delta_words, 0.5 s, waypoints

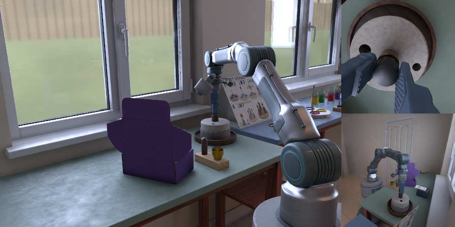R 200 366 1502, 0 100 0, -26 0 -96, 30. Base. Camera 516, -1 24 97, 100 3 0

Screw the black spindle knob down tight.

R left 10 away 12 cw 68 close 8 B500500500
